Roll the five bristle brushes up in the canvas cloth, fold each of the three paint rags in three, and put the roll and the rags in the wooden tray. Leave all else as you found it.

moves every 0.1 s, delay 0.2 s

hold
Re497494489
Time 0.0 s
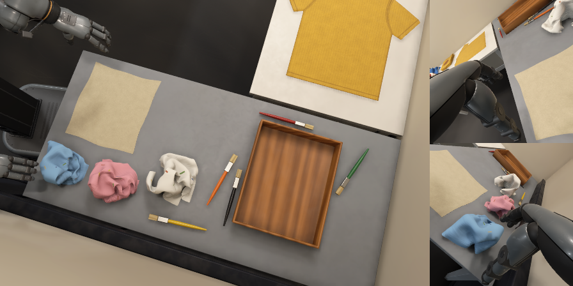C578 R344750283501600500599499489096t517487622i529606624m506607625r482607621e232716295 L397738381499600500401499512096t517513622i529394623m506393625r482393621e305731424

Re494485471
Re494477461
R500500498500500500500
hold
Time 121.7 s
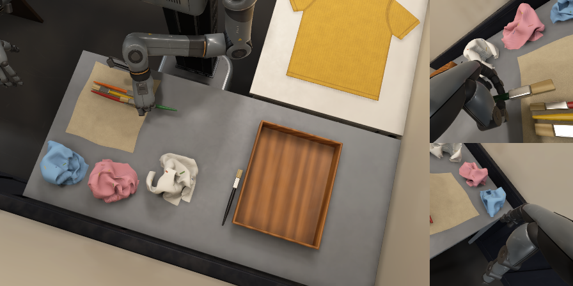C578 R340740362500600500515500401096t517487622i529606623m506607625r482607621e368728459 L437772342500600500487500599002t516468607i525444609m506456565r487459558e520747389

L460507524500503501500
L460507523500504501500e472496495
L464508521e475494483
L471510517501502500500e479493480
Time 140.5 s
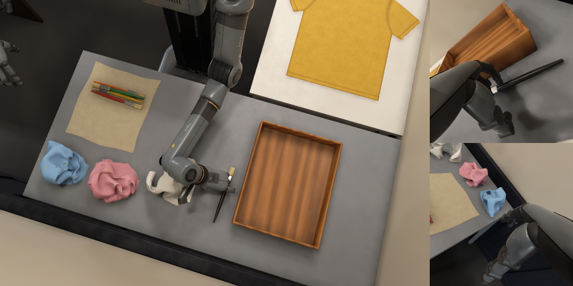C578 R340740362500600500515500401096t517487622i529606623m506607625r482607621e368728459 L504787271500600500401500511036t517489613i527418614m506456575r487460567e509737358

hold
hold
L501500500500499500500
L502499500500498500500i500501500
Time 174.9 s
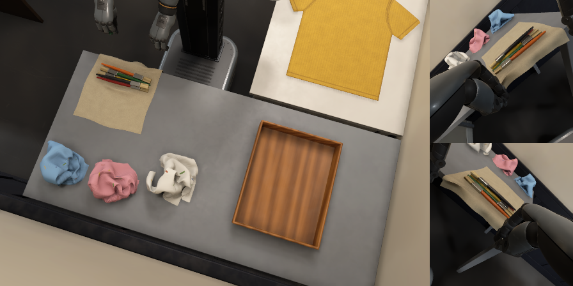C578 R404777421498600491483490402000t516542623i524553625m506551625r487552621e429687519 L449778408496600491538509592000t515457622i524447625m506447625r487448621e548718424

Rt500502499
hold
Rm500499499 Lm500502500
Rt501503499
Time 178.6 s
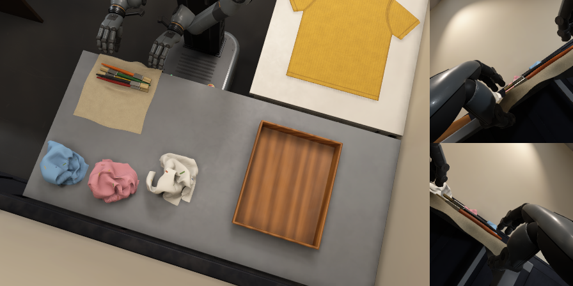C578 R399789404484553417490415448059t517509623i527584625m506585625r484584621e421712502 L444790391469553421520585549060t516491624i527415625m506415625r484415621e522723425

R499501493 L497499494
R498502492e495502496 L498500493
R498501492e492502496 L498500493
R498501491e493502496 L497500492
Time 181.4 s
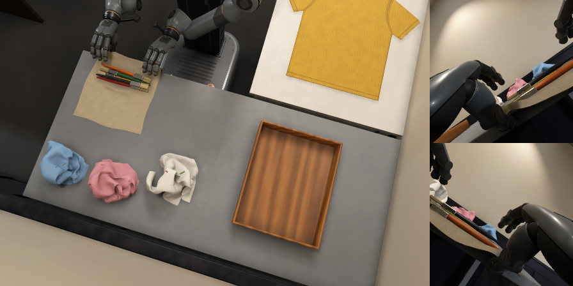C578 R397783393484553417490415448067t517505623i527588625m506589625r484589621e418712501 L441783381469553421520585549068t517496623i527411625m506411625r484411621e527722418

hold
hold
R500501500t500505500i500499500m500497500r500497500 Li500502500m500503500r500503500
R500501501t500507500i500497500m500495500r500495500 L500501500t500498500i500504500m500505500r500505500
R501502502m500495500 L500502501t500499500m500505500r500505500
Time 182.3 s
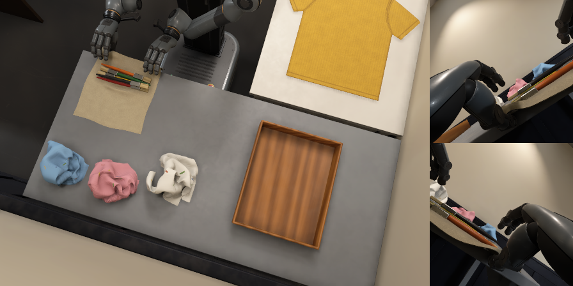C578 R397783394484553417490415448054t517513623i527584625m506582625r484582621e418712502 L441783382469553421520585549061t517494623i527416625m506418625r484417621e528722418

R501502502t500503500i500496500m500495500r500495500 L501502501i500505500m500505500r500505500
R500502502t500503500i500495500m500495500r500495500 L501502501i500505500m500506500r500505500
R500502502t500503500i500495500m500495500r500495500 L501502502i499505500m500506500r500505500
R500502502t500503500i499494500m500495500r500495500 L501502502i499506500m500506500r500505500
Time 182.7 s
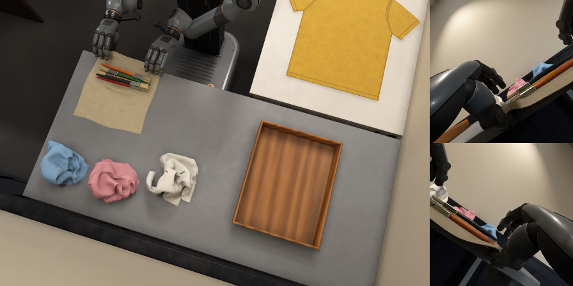C578 R397784395484553417490415448044t517517623i527579625m506576625r485576621e418712502 L441784382469553421520585549054t517494623i526422625m506424625r485424621e527722419

R500502502t500503500i499494500m500495500r500495500 L501502502i499506500m500506500r500505500
R500502502t500503500i499494500m500495500r500495500 L500502501i499506500m500506500r500505500
R501502502t500504500i499494500m500495500r500495500 L500502501i499506500m500506500r500505500
R501502501t500504500i499493500m500495500r500495500 L501502502i499506500m500506500r500505500
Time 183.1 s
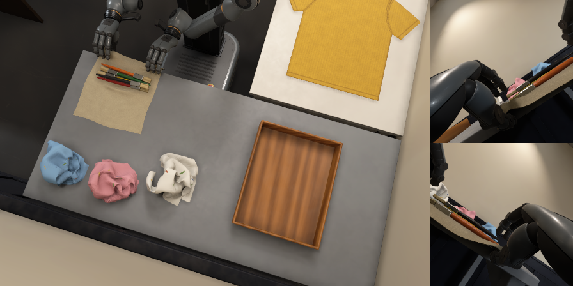C578 R397785396484553417490415448034t517520623i526572625m506570625r485570621e418712502 L442785383469553421520585549047t517494623i526429625m506432625r485430621e526722420

R501503501t500504500i499493499m500495500r500495500 L501502502i499506499m500506499r500505500
R500503502t500504500i499493499m500495500r500495500 L500502502i499506499m500506499r500505500
R500502502t500504500i499494500m500495500r500495500 L500502502i499505500m500505500r500505500
R500501502t500504500m500495500r500495500 L501502501i500504500m500504500r500505500
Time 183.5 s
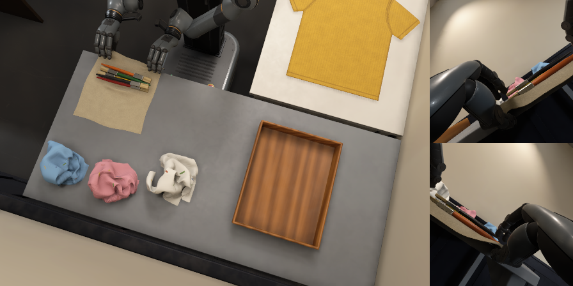C578 R398786396484553417490415448023t517525623i525564625m506564625r486564621e418712501 L442786384469553421520585549039t517494623i525437624m506439625r486436621e526722420

R500502502t500504500i500495500m500495500r500495500 L501503501i500504500m500505500r500505500
R500502502t500505500i499494500m500495500r500495500 L501503502i500505500m500505500r500505500
R501502501t500505500i499494500m500495500r500495500 L501502502m500505500r500505500
R501502502t500505500i499494500m500494500r500495500 L501502502i500505500m500505500r500505500
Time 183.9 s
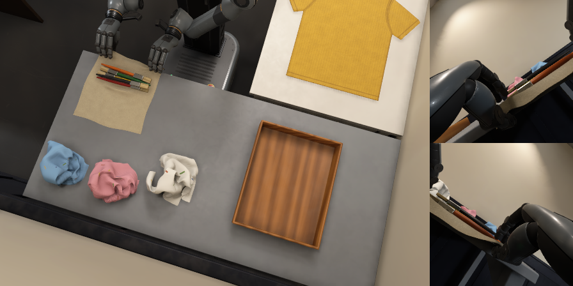C578 R398787397484553417490415448012t517529623i524558625m506557625r486558621e418712501 L442787385469553421520585549034t517494623i524442624m506445624r486442621e525722421

R500502502t500505500i499494499m500494500r500494500 Li500505500m500505500r500505500
R500502502t500505500i499494499m500494500r501494500 L500501501i500505500m500504500r500505500
Rt500505500 L500502501i500505499r500505500
Rt500506500m500498499 Lt500485500m500502499
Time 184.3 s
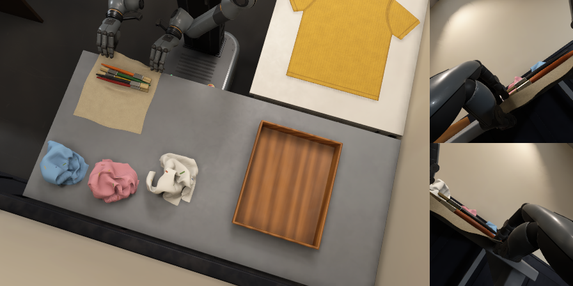C578 R398788398484553417490415448000t517535624i524551625m506552626r487551621e418712501 L442787385469553421520585549028t517494623i524447625m506451625r487448621e524722421

R500502500t500507499 Lt501474497i499508496m500505497
Rt501512496i499493497m500493496 Lt502466494i499513495m500508496
Rt503521492i499488495m500490496 Lt502472493i499514494m500508496
Rt504528487i499483492m500487494 Lt501481495
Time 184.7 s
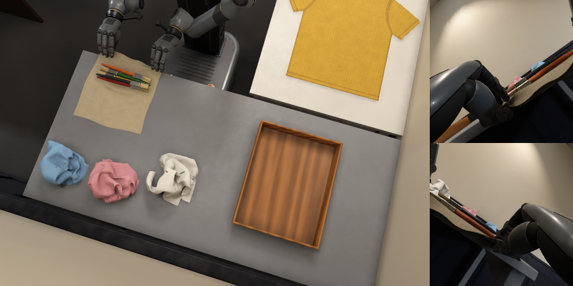C578 R398788398484553416490415448000t516536625i524550625m506552626r487548621e418713501 L442788386469553421520585549005t518476622i523455622m506453624r487452621e524722422

Lt502481494
hold
Lt503481494
hold
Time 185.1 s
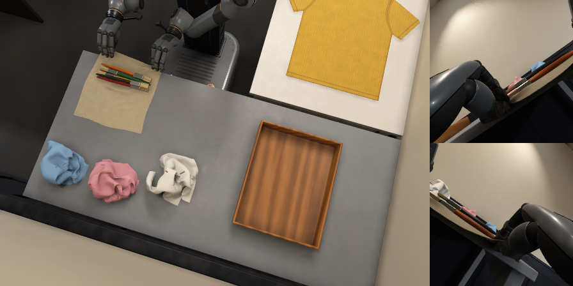C578 R398787398484552416490415449000t515539623i524549624m506551626r487548621e418713501 L442788386469553421520585549000t516467622i523456623m506454624r487452621e524722422

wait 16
R500501500502500499500 L500500499501499500500
R500499499503500499500 L500498498503499499500
R499497498505500499500 L500495497504500499500
R499494498506500499500 L500493497505500498500
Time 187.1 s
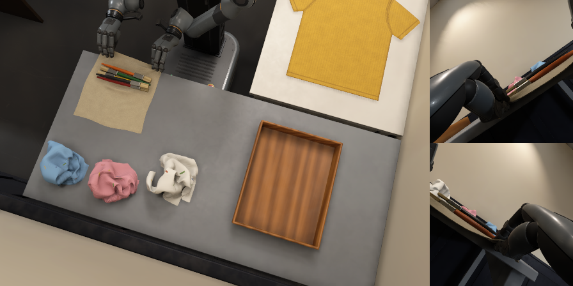C578 R398787398484553417490415448000t515539623i524549624m506551626r487548621e418712501 L442788386469553421519585549000t516467622i523456623m506454624r487452621e524722422

R500493498506500499500 L499493497505500498500
R500492498506500499500 L499493498505500498500
R499492497505501499500 L499492498506500498500
R499492497505501499500 L499492498506500498500
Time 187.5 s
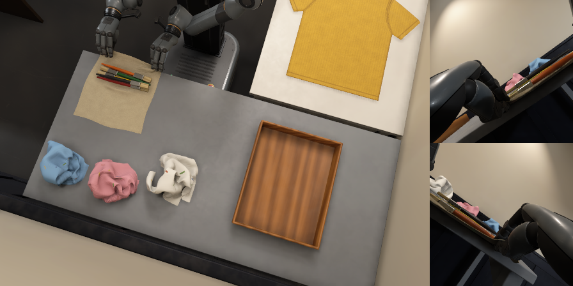C578 R398786397485559421489419442000t515539623i524549624m506550626r487548621e419710505 L442786385471559424521581555000t516467622i523456622m506454624r487452621e530722420

R500494498504500499500 L500495498504500498500
R500496499503500499500 L500496498502500499500
L500498499
hold
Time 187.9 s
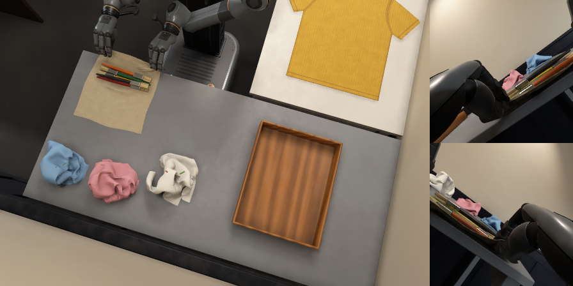C578 R398783396485565426487424436000t515539623i524549624m506550626r487548621e422708508 L442783384473566430523575561000t516467622i523457622m506454624r487452621e535721419

R500500500
hold
hold
hold
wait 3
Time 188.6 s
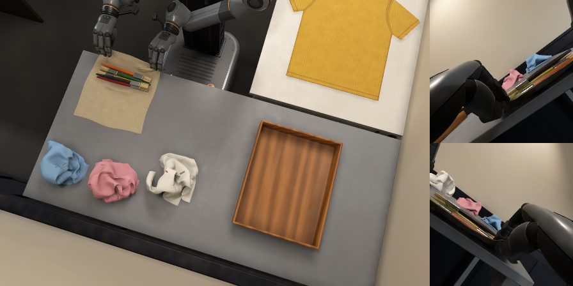C578 R398782396485567427487425435000t515539623i524549624m506550626r487548621e422707509 L442782384473567430524575562000t515467622i523457622m506454624r487452621e535721419

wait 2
Lt504481493
hold
R500500500501500500500 Le500499495
R500498499502500500500 L500498499502500499500
R499496498503500499500 L499496497504500499500
R499494496506500499500 L498494496506500498500
R499492494508500499500 L498492495507500497500
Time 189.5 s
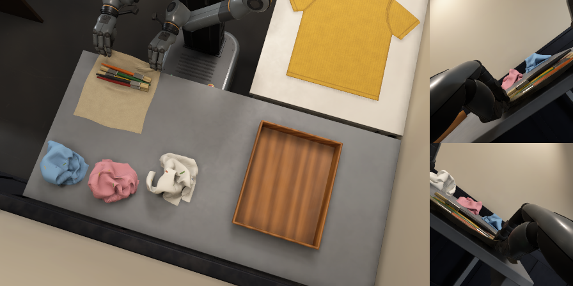C578 R397781396485568428487427433000t515539623i524549624m506550626r487548621e423707509 L442781384474568432524573564000t515467622i523457622m506454624r487452621e535721418

R499491494508500498500 L498491494507500497500
R499491494508500498500t505526489 L498492494508500497500
R498491494508500498500 L497492494508500497500
R498491494508500498500 L497492494508500497500
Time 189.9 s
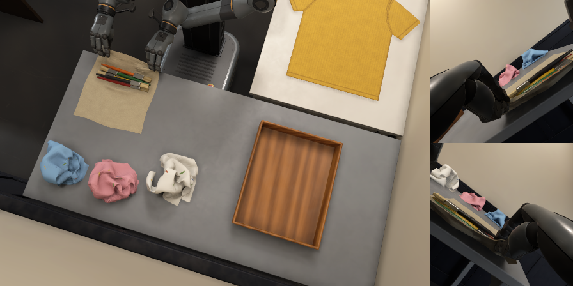C578 R397778394487576437485435425000t515539623i524549624m506550626r487548621e425705511 L441778381477576440527565571000t515467622i523457622m506454624r487452621e539720417

R498492493509500498500 L498492492508500496500
R498493492509500499500 L498493492508500496500
R498494490508500499500 L497494491508500497500
R497494490509500498500 L497494491508500497500
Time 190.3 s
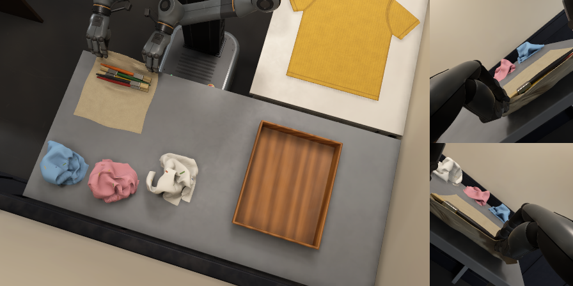C578 R396775391490584447484446417000t515539623i524549624m506550626r487548621e429705510 L440775379481584450531554579000t515467622i523457622m506454624r487452621e542720416

R497494491509500498500 L497494491508500497500
R497494491509500498500 L497494491508500497500
R498494491509500498500 L497495491508500497500
R498495491509500498500 L497495491508500497500
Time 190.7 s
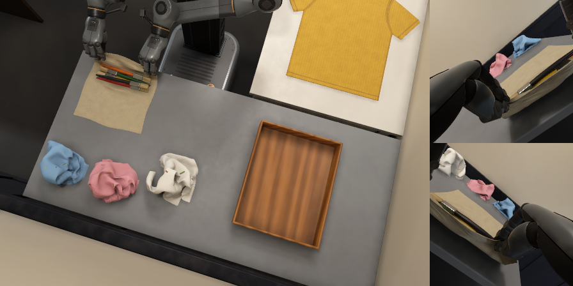C578 R395773388492591459482458411000t515539623i524549624m506550626r487548621e432707507 L439773375485591461533542585000t515467622i523456622m506454624r487452621e542719416

R497496490509500498500e495509487 L497496490509500496500
R497497490510500498500e487510488 L497497490509500496500
R497498490511500498500e481510488 L497497490509499496500
R497498490510500499500e479509488 L497498491509500496500
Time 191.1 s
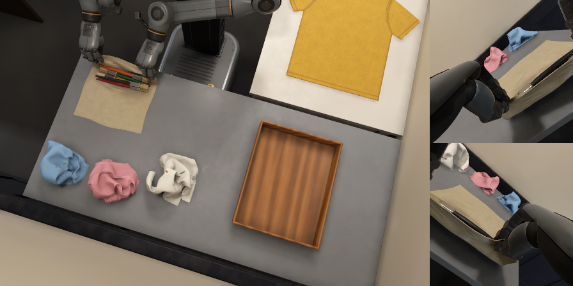C578 R394771385495595470482470406000t515539623i524549624m506550626r487548621e432711501 L438772372489595472535530589000t515467622i523456622m506454624r487452621e541719415

R497499492507500499500e481506491 L497498493507500497500
R498499495505500499500e486504494 L498499496505500498500
Re492502497 L500500498
hold
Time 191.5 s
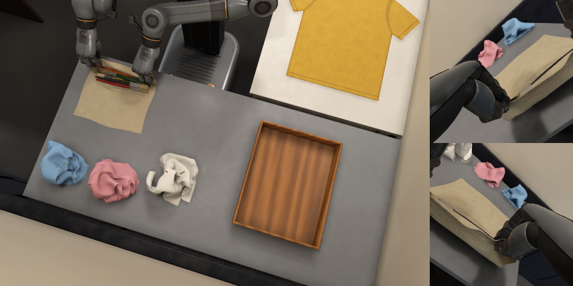C578 R393771381497599485481485403000t515539623i524549624m506550626r487548621e424715496 L437771368494599485536516592000t515467622i523456622m506454624r487452621e538719413

hold
hold
L500500500
hold
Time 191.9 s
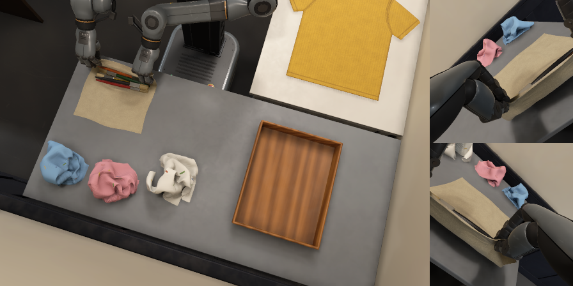C578 R393770381497599486481486403000t515539623i524549624m506550626r487548621e422715496 L437771368495599487536514592000t515467622i523457622m506454624r487452621e537720412

hold
hold
hold
hold
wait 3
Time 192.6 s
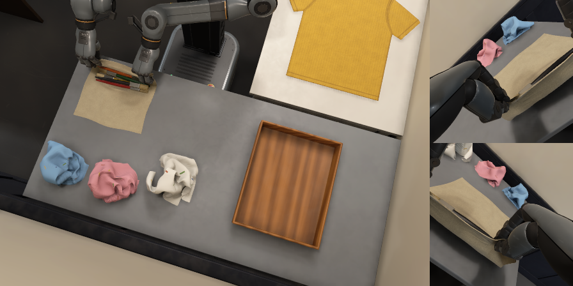C578 R393770381497599486481486403000t515539623i524549624m506550626r487548621e422715496 L437771368495599487536514592000t515467622i523457622m506454624r487452621e537720412

hold
hold
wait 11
R500500498502500500500e494502498 L499500498502500499500
R499501496503500499500e488503495 L499500496503500499500
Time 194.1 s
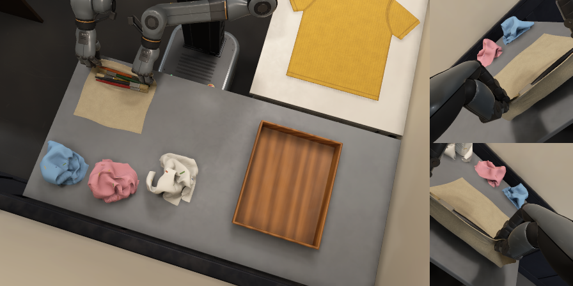C578 R393770381497599486481486403000t515539623i524549624m506550626r487548621e422715496 L437771368495599487536514592000t515467622i523457622m506454624r487452621e537720412

R498502493505500499500e484504490 L498501493505500498500
R497502490507500498500e483506486 L497502490506500497500
R496502490508501498500e485507482 L497502489507500497500
R496502490508501499500 L497502489507500497500
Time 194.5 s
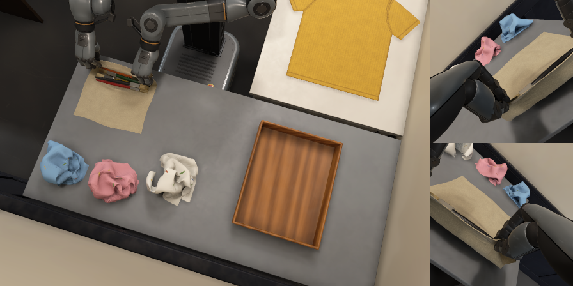C578 R393771379498600490481490402000t515539623i524549624m506550626r487548621e418716493 L436771367496600491536510593000t515467622i523457622m506454624r487452621e536719411

R497502490507500499500 L497501489507500497500
R497502490507500498500 L497502490507500497500
R497502490508500498500 L497502490507500497500
R497503490508500499500 L497503490507500497500
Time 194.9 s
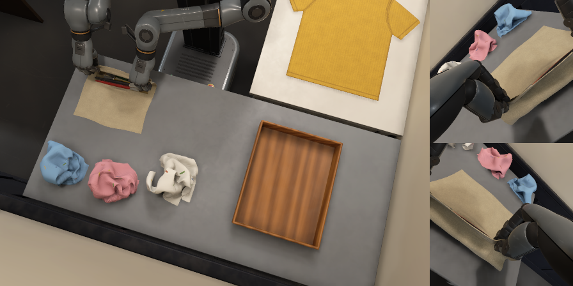C578 R392772376500600501480501402000t515539623i524549624m506550626r487548621e412719485 L435772363500600500536499593000t515467622i523457622m506454624r487452621e532719407

R497504490507500499500 L497504490507499497500
R497504491507500498500 L497504491507499498500
R497505491507500498500 L498504491506500498500
R497505491507500499500 L498505491506501497500
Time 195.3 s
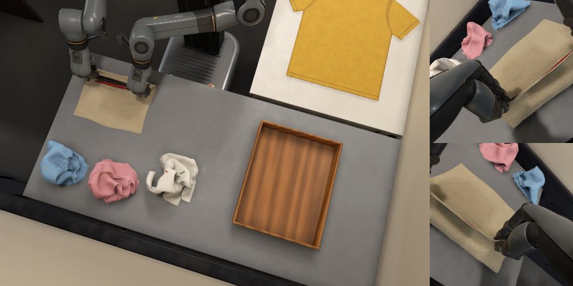C578 R390773371503599513481514403000t515539623i524549624m506550626r487548621e409721476 L434774358505599513536486592000t515467622i523457622m506454624r487452621e526718404

R497505491507500499500 L497505491507500497500e490494486
R497505491507500499500 L497505491507500498500e491492484
R498505492506500499500 L498505491506500498500e492492485
R498505492506500499500 L498505492505500498500e492493486
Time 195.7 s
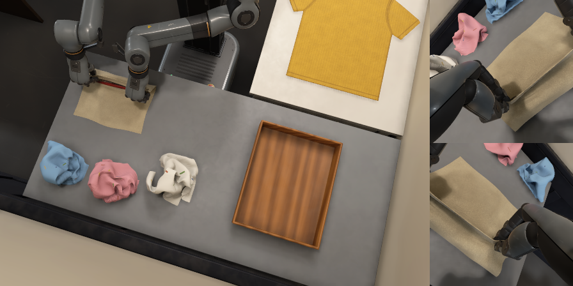C578 R389776367505597524481525405000t515539623i524549624m506550626r487548621e406722467 L433776355509597523535475590000t515467622i523457622m506454624r487452621e522716399

R498504494504500499500 L498504494503500498500e493495490
R499502496503500499500 L499502496502500499500
R499501499 L500501498
hold
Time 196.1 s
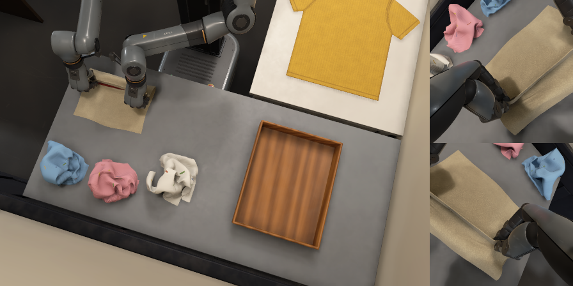C578 R388778364507594532482533407000t515539623i524549624m506550626r487548621e404721459 L432778352512594530534467588000t515467622i523457622m506454624r487452621e518713393

hold
hold
hold
L500500500
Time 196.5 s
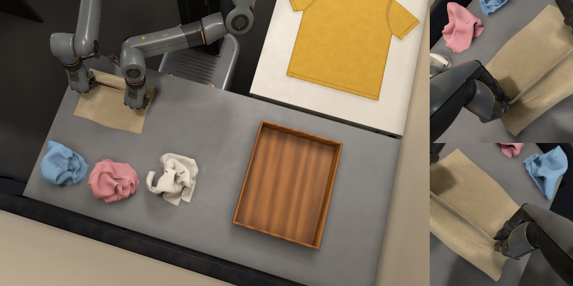C578 R388778364507594534482535408000t515539623i524549624m506550626r487548621e403721458 L432778351512594531534466588000t515467622i523457622m506454624r487452621e518713393

hold
hold
hold
hold
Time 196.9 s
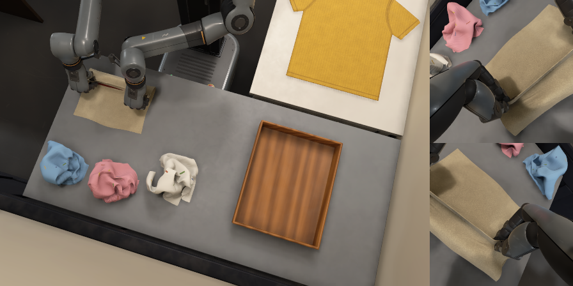C578 R388778364507594534482534408000t515539623i524549624m506550626r487548621e403721458 L432778351512594531534466588000t515467622i523457622m506454624r487452621e518713393

hold
hold
hold
hold
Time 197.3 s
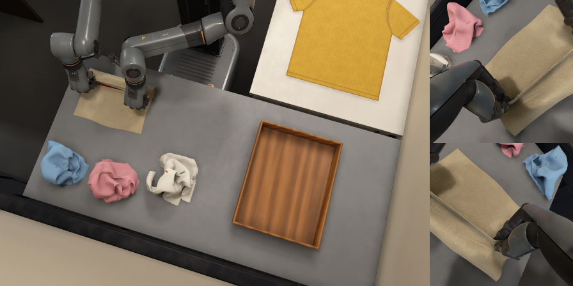C578 R388778364507594534482534408000t515539623i524549624m506550626r487548621e403721458 L432778351512594531534466588000t515467622i523457622m506454624r487452621e518713393

hold
hold
hold
hold
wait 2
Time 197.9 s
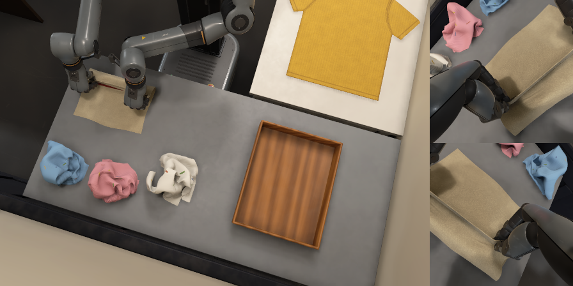C578 R388778364507594534482534408000t515539623i524549624m506550626r487548621e403721458 L432778351512594531534466588000t515467622i523457622m506454624r487452621e518713393

hold
hold
hold
hold
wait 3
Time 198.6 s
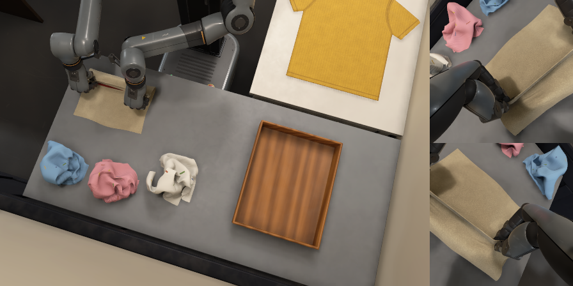C578 R388778364507594534482534408000t515539623i524549624m506550626r487548621e403721458 L432778351512594531534466588000t515467622i523457622m506454624r487452621e518713393

hold
hold
hold
hold
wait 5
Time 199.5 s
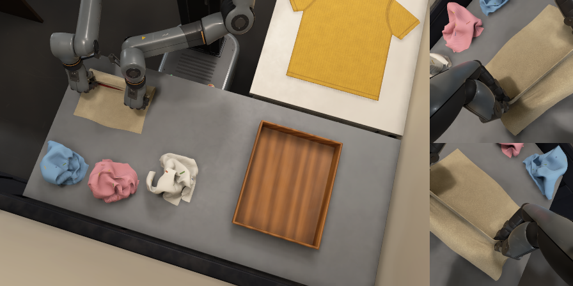C578 R388778364507594534482534408000t515539623i524549624m506550626r487548621e403721458 L432778351512594531534466588000t515467622i523457622m506454624r487452621e518713393

hold
hold
hold
hold
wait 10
